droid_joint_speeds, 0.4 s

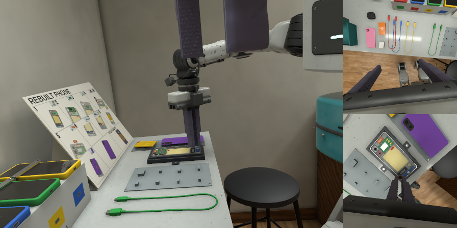R joints 108 88 -114 125 -92 85 -77, 330 -384 56, 0 1 -100, -92 -40 0, 11. L joints 133 29 -103 90 -53 99 -120, 422 126 326, 0 0 -100, 0 -100 0, 128. Torso joints 274. Camera 494 344 313, -14 -97 -21, -98 16 -11

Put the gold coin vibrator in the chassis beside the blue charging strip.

[-0.12, 0.22, 0.08, -0.18, -0.07, -0.02, 0.98, 0.93, 0.00, 0.00, 0.00, 0.00, 0.00, 0.00, 0.00, 0.00, 0.000]
